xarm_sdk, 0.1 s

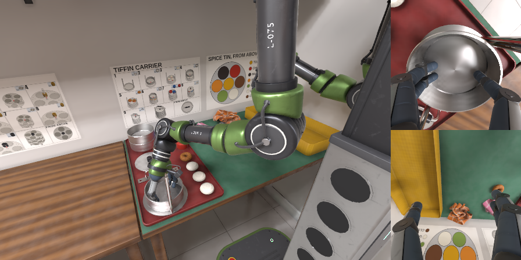R 417 -202 243, 18 0 -98, -17 99 -3, 126, tips 0 -75 146, 12 74 147, -12 74 147. L 259 402 39, 0 0 -100, -57 82 0, 67, tips 0 43 145, 12 -42 146, -12 -41 146. Base. Camera -228 466 570, 80 -33 -50, -40 -92 -4
right.set_servo_cartesian([416.6, -202.0, 243.4, -178.1, 10.0, -170.0])
right.set_gripper_position(850)
right.move_thumb(0.0, -74.9, 145.6)
right.move_index(11.5, 73.6, 146.7)
right.move_middle(-11.5, 73.7, 146.7)
left.set_servo_cartesian([259.0, 401.7, 38.5, -180.0, 0.0, -144.9])
left.set_gripper_position(452)
left.move_thumb(0.0, 42.6, 145.0)
left.move_index(11.5, -41.6, 146.3)
left.move_middle(-11.5, -41.5, 146.2)
base.move(0.0, 0.0, 0.0)

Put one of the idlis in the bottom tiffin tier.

right.set_servo_cartesian([416.6, -202.0, 243.4, -178.1, 9.9, -170.0])
left.set_servo_cartesian([259.8, 401.9, 44.0, -180.0, 0.0, -145.0])
left.set_gripper_position(456)
left.move_thumb(0.0, 42.9, 145.0)
left.move_index(11.5, -41.9, 146.3)
left.move_middle(-11.5, -41.9, 146.2)
